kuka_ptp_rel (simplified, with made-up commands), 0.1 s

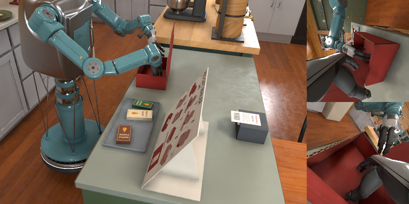R joints 58 11 -39 71 64 -78 -62, 571 -35 17, 18 2 -98, -5 100 1, 75, tips 14 2 124, 21 92 125, 4 92 125. L joints 40 31 -32 115 47 -61 -55, 561 113 103, 71 0 -70, -6 100 -7, 75, tips 15 -2 124, 21 -92 126, 4 -92 125. Torso joints 261. Base. Camera 796 -1318 739, -15 82 -56, 98 21 4

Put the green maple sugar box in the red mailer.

R: GRIP(58.4)
L: PTP_REL {A1 -0.06, A2 -0.07, A3 0.02, A4 0.10, A5 -0.25, A6 -0.06, A7 0.24}
